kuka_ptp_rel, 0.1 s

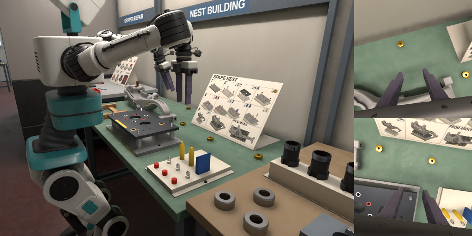R joints 119 51 -110 106 -72 88 52, 438 -244 169, 0 0 -100, 0 -100 0, 50. L joints 112 28 -114 81 -82 64 44, 618 146 147, 34 -7 -94, -13 -99 3, 53. Torso joints 329. Base. Camera -113 -1013 384, 53 79 -30, 83 -56 0

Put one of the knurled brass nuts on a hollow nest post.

L: PTP_REL {A1 -2.05, A2 -1.20, A3 0.39, A4 -4.65, A5 -0.20, A6 -1.91, A7 -3.54}
